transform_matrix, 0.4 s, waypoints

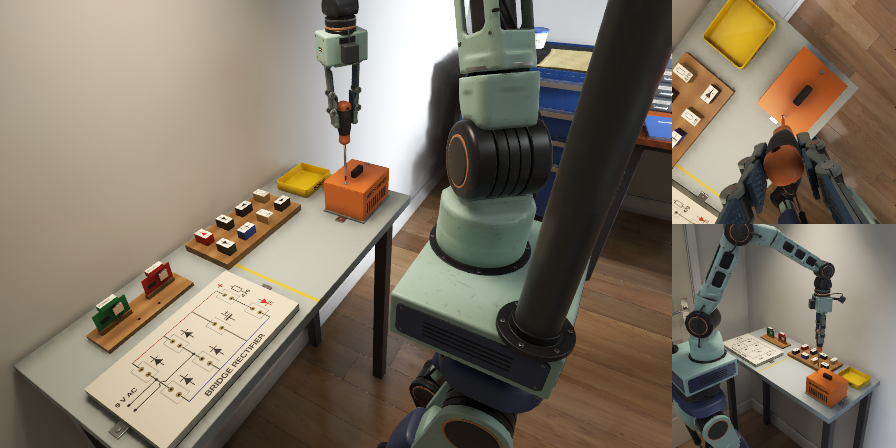R 423 -249 275, 0 -2 -100, -56 -83 1, 33. Base. Camera -75 551 655, 45 -67 -59, -85 -53 -4
matrix: 0.830 -0.558 0.000 0.423 -0.558 -0.830 -0.017 -0.249 0.010 0.014 -1.000 0.275; gripper: 0.033
base: 0.000 0.000 0.000

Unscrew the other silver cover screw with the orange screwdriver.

matrix: 0.075 -0.997 -0.007 0.423 -0.997 -0.075 -0.006 -0.249 0.005 0.008 -1.000 0.275; gripper: 0.024
